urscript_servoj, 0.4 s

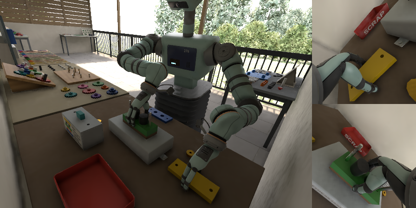R joints 88 13 -67 74 73 -109 120, 579 80 866, 0 0 -100, 99 -17 0, 49, tips 13 8 104, 20 70 105, 6 70 105. L joints 40 43 -10 83 66 -80 29, 623 337 792, 0 -2 -100, -99 16 0, 70, tips 13 1 105, 20 -79 105, 5 -83 105. Torso joints 187. Base. Camera 953 400 1185, -75 -49 -44, -58 81 7
servoj([1.5399, 0.2308, -1.1645, 1.2913, 1.2667, -1.8994, 2.1009]) # right
rq_move(100) # right
set_thumb([0.013, 0.008, 0.104]) # right
set_index([0.020, 0.070, 0.105]) # right
set_middle([0.006, 0.070, 0.105]) # right
servoj([0.6988, 0.7513, -0.1755, 1.4480, 1.1525, -1.3933, 0.4978]) # left
rq_move(33) # left
set_thumb([0.013, 0.001, 0.105]) # left
set_index([0.020, -0.079, 0.105]) # left
set_middle([0.005, -0.083, 0.105]) # left
set_torso([0.187])
set_base([0.000, 0.000, 0.0000])

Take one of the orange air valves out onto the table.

servoj([1.6236, 0.2593, -1.1059, 1.3209, 1.3926, -2.0105, 2.1252]) # right
rq_move(148) # right
set_thumb([0.014, 0.026, 0.102]) # right
set_index([0.019, 0.061, 0.104]) # right
set_middle([0.005, 0.062, 0.104]) # right
servoj([0.7345, 0.7895, -0.1678, 1.5170, 1.2167, -1.5016, 0.5864]) # left
rq_move(88) # left
set_thumb([0.013, -0.009, 0.105]) # left
set_index([0.020, -0.070, 0.105]) # left
set_middle([0.005, -0.071, 0.105]) # left
set_base([0.000, 0.000, -0.0001])
